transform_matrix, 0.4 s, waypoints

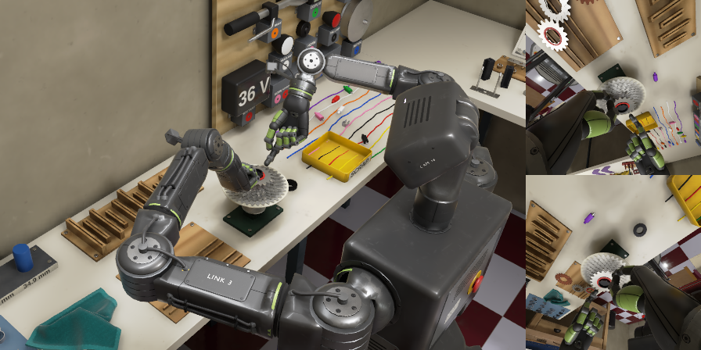R 491 -176 198, -11 97 -20, -11 -21 -97, 0, tips 33 78 95, 28 105 123, 5 41 64, -10 37 59, -22 37 54. L 483 -101 197, 7 -98 -21, 13 -20 97, 0, tips 32 -78 94, 28 -104 123, 5 -40 64, -10 -37 59, -22 -38 55. Base. Camera -211 768 1067, 47 -62 -63, -77 -64 5
right matrix: 0.988 -0.108 -0.108 0.491 0.083 -0.214 0.973 -0.176 -0.129 -0.971 -0.202 0.198; gripper: 0.000; thumb: 0.033 0.078 0.095; index: 0.028 0.105 0.123; middle: 0.005 0.041 0.064; ring: -0.010 0.037 0.059; little: -0.022 0.037 0.054
left matrix: 0.989 0.130 0.065 0.483 0.090 -0.196 -0.976 -0.101 -0.114 0.972 -0.206 0.197; gripper: 0.000; thumb: 0.032 -0.078 0.094; index: 0.028 -0.104 0.123; middle: 0.005 -0.040 0.064; ring: -0.010 -0.037 0.059; little: -0.022 -0.038 0.055
base: 0.000 0.000 0.000

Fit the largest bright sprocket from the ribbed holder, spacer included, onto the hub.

right matrix: 0.988 -0.108 -0.108 0.492 0.083 -0.212 0.974 -0.177 -0.128 -0.971 -0.200 0.206; thumb: 0.033 0.078 0.094; index: 0.028 0.109 0.121; middle: 0.005 0.040 0.064; ring: -0.010 0.037 0.060; little: -0.022 0.038 0.054
left matrix: 0.990 0.129 0.064 0.483 0.088 -0.191 -0.978 -0.101 -0.114 0.973 -0.201 0.205; index: 0.028 -0.106 0.123; ring: -0.010 -0.038 0.059; little: -0.022 -0.037 0.055
